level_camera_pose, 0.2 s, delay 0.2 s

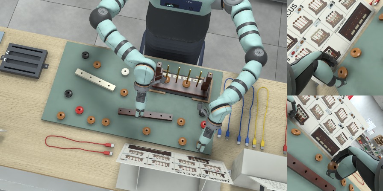R 40 1615 641, 0 100 -1, -22 -1 -98, 25, tips 13 20 104, 18 55 105, 3 59 105. L 293 1685 527, 0 100 0, 38 0 92, 49, tips 13 -8 105, 18 -70 106, 3 -70 105. Base. Camera 2583, 3 92 40, 100 -3 0
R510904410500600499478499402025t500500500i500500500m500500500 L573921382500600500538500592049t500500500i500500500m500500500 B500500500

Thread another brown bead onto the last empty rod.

R524889425500600500479500402010t501515496i499491497m500493498 L573922382500600500538500592049t500501500m500500501
